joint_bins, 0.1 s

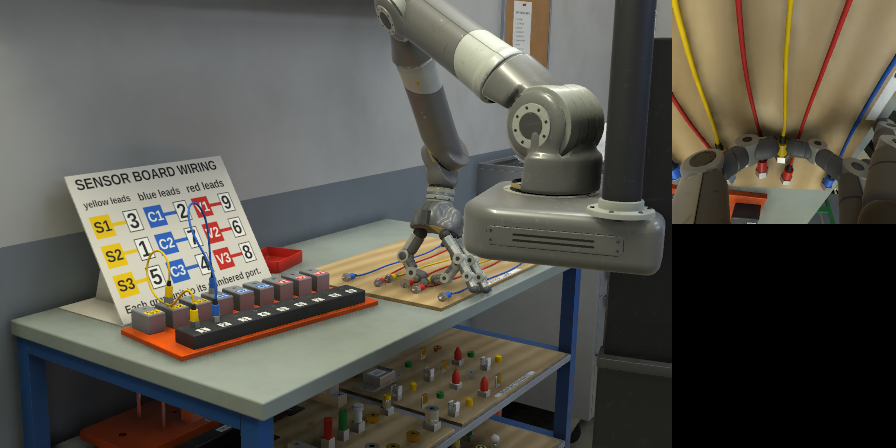R joints 25 56 -38 107 39 61 76, 359 -350 13, 2 26 -97, -99 17 3, 7, tips 0 -18 157, 30 116 164, 0 12 159, -30 115 165. Torso joints 865. Base. Camera -159 1385 506, 38 -90 -20, -92 -39 1

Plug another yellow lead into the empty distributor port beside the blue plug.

127 126 127 129 126 129 128 0 128 128 128 128 127 128 128 127 128 128 126 129 128 128 128 128
